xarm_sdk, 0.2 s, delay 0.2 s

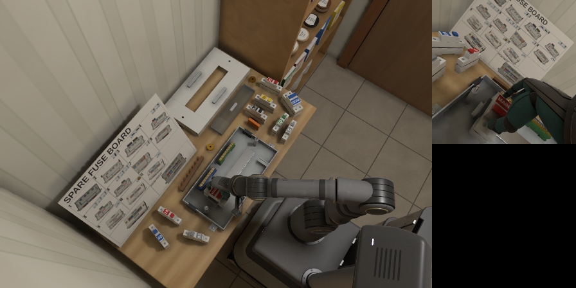R 373 138 72, 0 15 -99, 100 0 0, 31, tips 12 9 104, 13 69 106, 5 37 53. Base. Camera 221 408 1290, 19 -31 -93, -81 -58 3
arm.set_servo_cartesian([373.3, 138.4, 72.1, 179.9, -8.3, 90.2])
arm.set_gripper_position(326)
arm.move_thumb(12.2, 9.3, 104.3)
arm.move_index(12.9, 68.5, 105.7)
arm.move_middle(5.2, 37.0, 53.2)
base.move(0.0, 0.0, 0.0)

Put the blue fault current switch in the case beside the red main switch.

arm.set_servo_cartesian([373.2, 138.0, 73.6, 180.0, -8.3, 90.1])
arm.set_gripper_position(409)
arm.move_thumb(13.1, 4.3, 104.3)
arm.move_index(12.8, 74.8, 105.7)
arm.move_middle(5.2, 36.4, 61.4)
base.move(0.1, 0.1, 0.0)
